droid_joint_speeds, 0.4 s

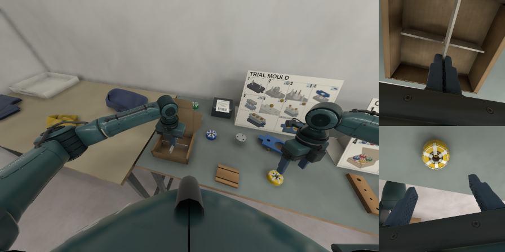R joints 78 80 -90 120 88 -92 27, 315 -362 112, -22 -5 -97, 22 -97 0, 80. L joints 64 24 -75 93 66 -94 51, 458 74 65, 0 0 -100, -24 -97 0, 2. Torso joints 406. Base. Head 0 46. Camera 110 0 535, 70 0 -72, 0 -100 0

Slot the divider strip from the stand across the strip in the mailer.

[0.00, 0.00, 0.00, 0.00, 0.00, 0.00, 0.00, 0.27, -0.04, 0.00, -0.02, -0.03, -0.04, 0.04, -0.02, 0.97, 0.000, 0.000, 0.000, 0.000, 0.00, 0.00]
